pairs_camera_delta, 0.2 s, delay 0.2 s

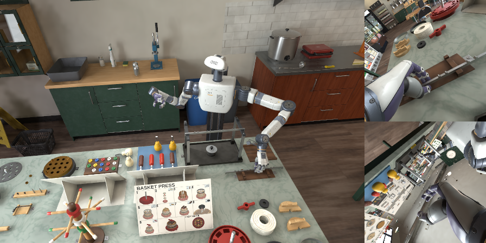R -205 -129 1846, -22 61 -76, 97 13 -18, 36, tips 15 21 124, 24 72 125, 6 72 125, -10 40 66, -21 39 59. L 523 339 1560, -15 82 56, -10 -57 81, 9, tips 15 -35 124, 24 -58 126, 6 -58 125, -10 -40 66, -22 -39 60. Base. Camera 1274, -3 -78 -62

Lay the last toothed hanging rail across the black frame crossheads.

R: grip=+1 thumb thumb_x=+0 thumb_y=+0 thumb_z=+0 index index_x=+0 index_y=+0 index_z=+0 middle middle_x=+0 middle_y=+1 middle_z=+0 ring ring_x=+0 ring_y=+0 ring_z=+0 little little_x=+0 little_y=+0 little_z=+0 | L: grip=-9 thumb thumb_x=+0 thumb_y=-4 thumb_z=+0 index index_x=-1 index_y=+5 index_z=-1 middle middle_x=+0 middle_y=+4 middle_z=-1 ring ring_x=+0 ring_y=+0 ring_z=+0 little little_x=+0 little_y=+0 little_z=+0 | base forward=+0 left=+0 turn_left=+0.0
